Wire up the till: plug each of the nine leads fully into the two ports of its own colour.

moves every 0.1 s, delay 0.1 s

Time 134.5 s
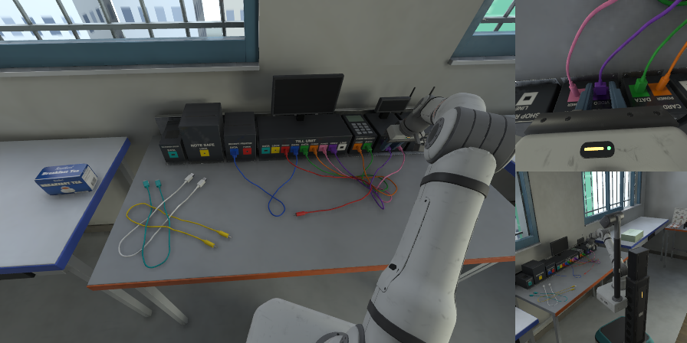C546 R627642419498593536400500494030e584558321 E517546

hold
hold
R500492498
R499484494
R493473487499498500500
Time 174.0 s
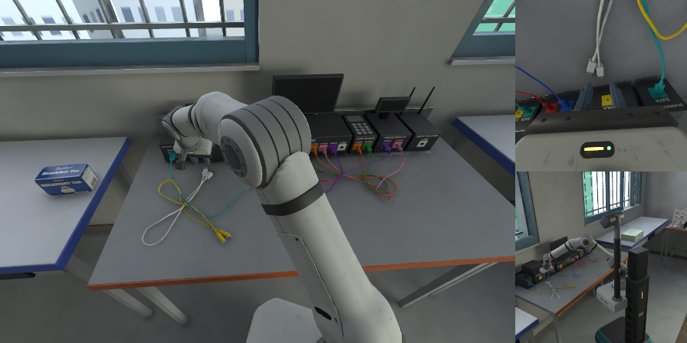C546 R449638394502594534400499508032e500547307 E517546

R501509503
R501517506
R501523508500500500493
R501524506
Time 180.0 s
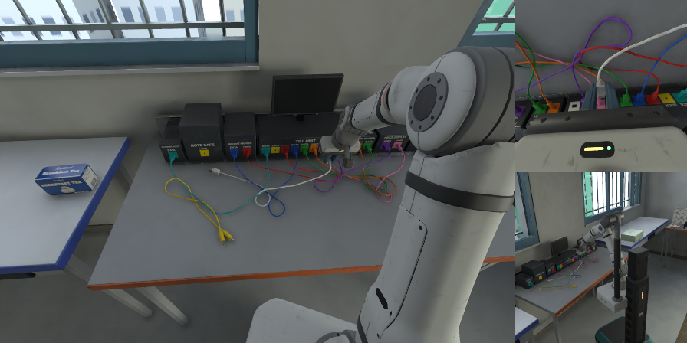C546 R568636395498594534400499495015e555531301 E517546

R540508518
R525510518
R512511517
R504510514
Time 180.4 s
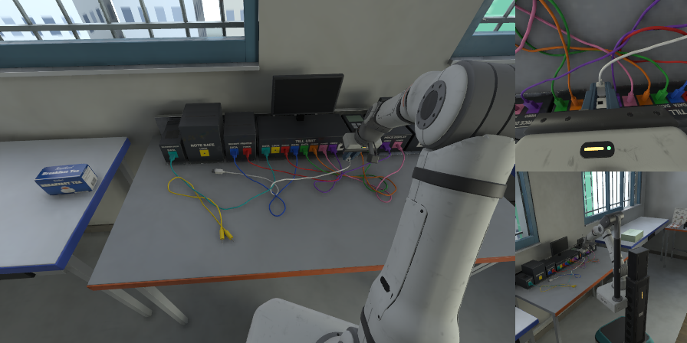C546 R583640403497594534400499494015e562537308 E517546

R500507509
R499503505
R499500502
R500500501
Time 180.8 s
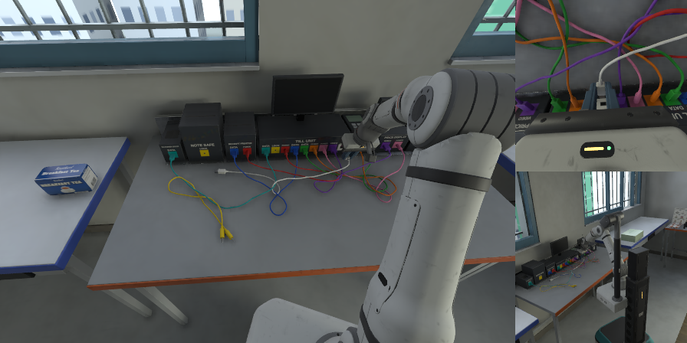C546 R583642407497594534400499494015e562539311 E517546

hold
hold
hold
R499499503501500499500
R499499506502500499500
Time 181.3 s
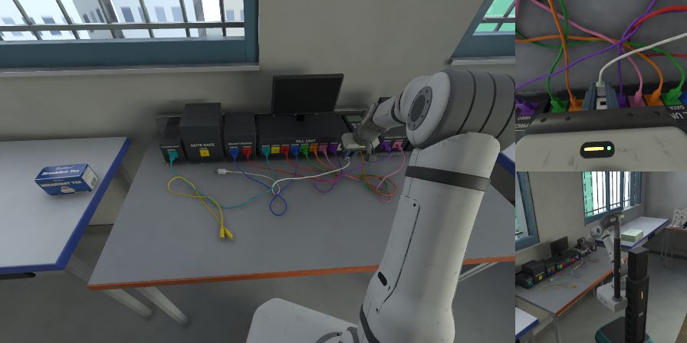C546 R583642408498594535400500494015e562539311 E517546

R499499509503500500500
R499500511503500500500
R499500510502500500500
R499500508501500500500
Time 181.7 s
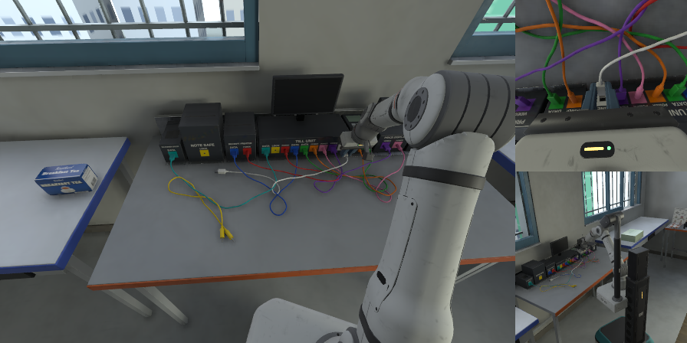C546 R583643411498592538400500494015e562541313 E517546

R500499507501500500500
R500500507
R500500506
R499499507
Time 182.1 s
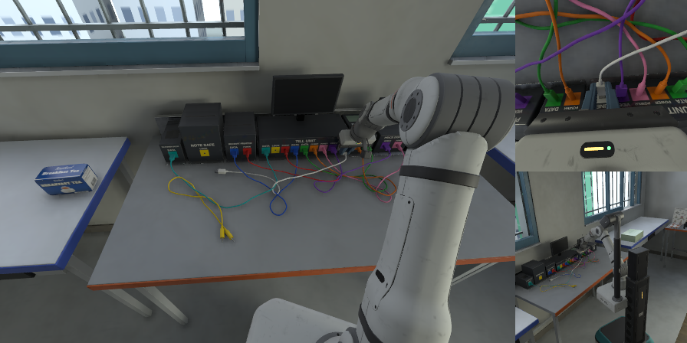C546 R583642414498592538400500494015e562542315 E517546

R499499509
R499500510
R500500510
R499500512
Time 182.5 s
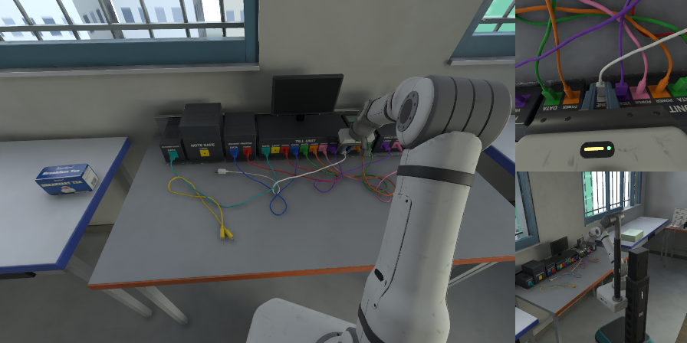C546 R582642416498593537400500494015e562543317 E517546

hold
R499500511
hold
hold
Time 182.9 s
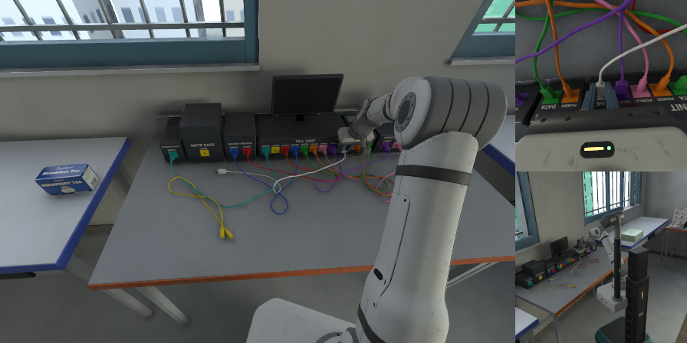C546 R582642416498593537400500494015e562544317 E517546

R500500503
R500499500502500500510
R500499499502500500509
hold
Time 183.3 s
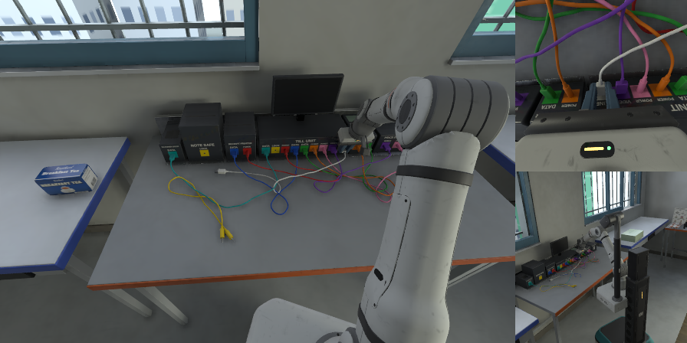C546 R582642416498592538400500494024e562543316 E517546

hold
hold
hold
R500492497499500500500
R498484494498500501503
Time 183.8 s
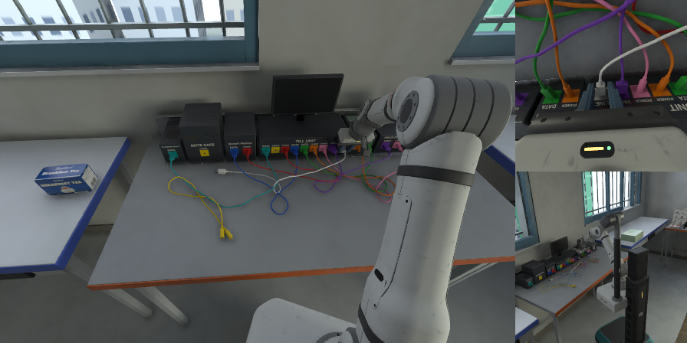C546 R582642416498592539400500494024e562542315 E517546

R488472488498498501500
R476468482497495500510
R457475478498492499500
R442489477499489500506
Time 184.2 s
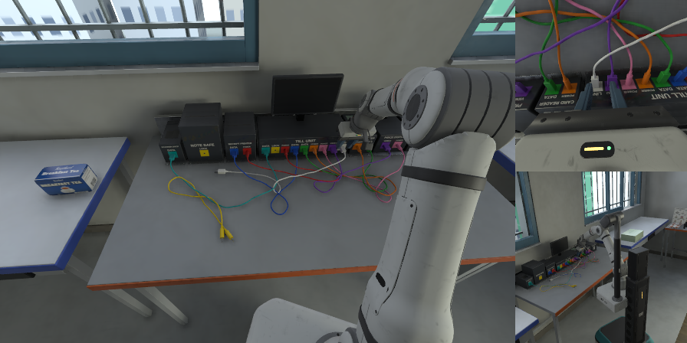C546 R576631410496593536401500490034e557535307 E517546

R434497478499487500500
R434498478500486500507
R434498479500486500500
R434499480500487501505
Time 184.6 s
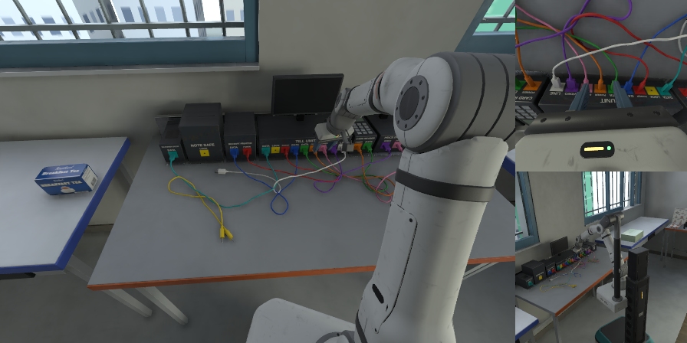C546 R546629400489594534405500469047e547530299 E517546

R433500483500486501500
R432501486499486501500
R431502492499487500500
R431503496500487500500
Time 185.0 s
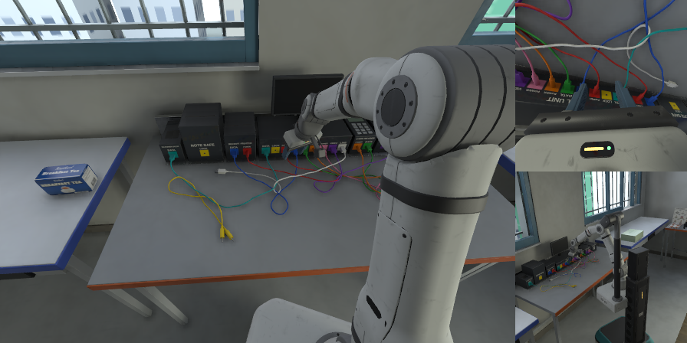C546 R521630394484594531411500454052e538529297 E517546

R431505500500487501500
R432506503500486501500
R433508505500486500500
R435509505500487500500
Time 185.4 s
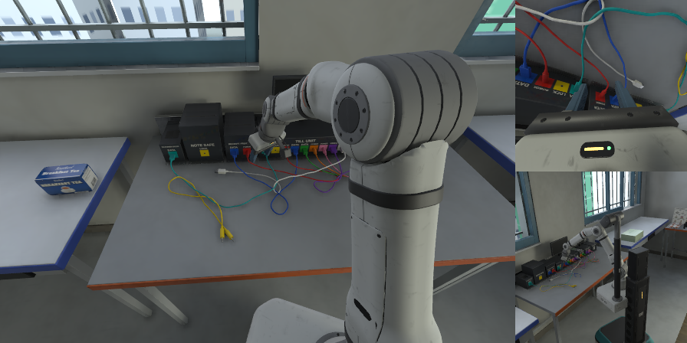C546 R493632395478594527422500438052e528533302 E517546

R444510503500489501500
R454510503500492501500
R466508503500494501500
R475506502500495501500
